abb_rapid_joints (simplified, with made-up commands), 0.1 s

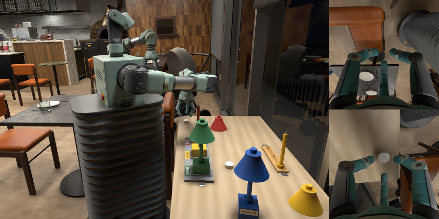R joints 81 1 -91 87 -133 107 120, 450 87 61, 0 0 -100, -38 93 0, 51, tips 0 -34 146, 29 16 147, -29 17 147. L joints 128 73 -103 120 -117 132 -91, 354 379 288, 0 0 -100, -2 -100 0, 29, tips 0 23 146, 20 -11 146, -19 -11 146. Torso joints 325. Base. Camera -249 -1108 559, 40 86 -32, 90 -43 -3
T_ROB_R: MoveAbsJ [80.9,0.6,-90.8,87.1,-133.4,107.4,120.3], v10, fine, tool0;
T_ROB_R: g_MoveTo 51.4;
T_ROB_R: Set_thumb [0.0,-33.8,146.3];
T_ROB_R: Set_index [29.0,16.5,146.7];
T_ROB_R: Set_middle [-29.3,17.1,146.6];
T_ROB_L: MoveAbsJ [127.9,73.0,-103.0,119.9,-117.1,131.7,-91.1], v10, fine, tool0;
T_ROB_L: g_MoveTo 29.1;
T_ROB_L: Set_thumb [0.0,22.9,146.2];
T_ROB_L: Set_index [19.5,-11.3,146.4];
T_ROB_L: Set_middle [-19.2,-11.1,146.0];
Set_torso [324.8];
Set_base [0.0,0.0,0.0];

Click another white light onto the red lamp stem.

T_ROB_R: MoveAbsJ [80.5,0.6,-91.1,87.0,-133.6,107.1,120.1], v20, fine, tool0;
T_ROB_R: g_MoveTo 51.1;
T_ROB_R: Set_thumb [0.0,-33.9,146.3];
T_ROB_R: Set_index [29.1,16.7,146.7];
T_ROB_R: Set_middle [-29.0,17.4,146.5];
T_ROB_L: g_MoveTo 29.0;
T_ROB_L: Set_thumb [0.0,23.4,146.2];
T_ROB_L: Set_index [19.6,-11.3,146.4];
T_ROB_L: Set_middle [-19.2,-11.2,146.0];
